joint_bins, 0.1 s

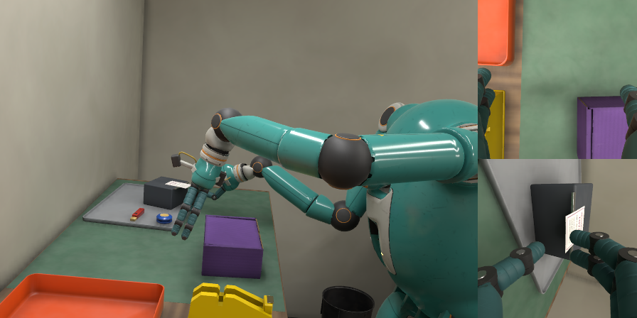R joints 36 -10 32 100 -14 -52 -10, 624 -366 86, 84 -30 -44, 43 -11 90, 25, tips 0 -22 145, 12 21 147, -12 21 147. L joints 87 52 -66 86 -106 79 -37, 607 169 170, 34 -4 -94, 0 -100 4, 126, tips 0 75 145, 12 -74 147, -12 -74 147. Torso joints 474. Base. Camera 498 1186 548, 0 -97 -22, -100 -2 8

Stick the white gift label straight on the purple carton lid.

128 128 128 128 128 128 128 52 128 128 128 128 128 128 128 128 128 128 128 128 128 128 128 128 255 128 128 128 128 128 128 128 128 128 128 128 128 128
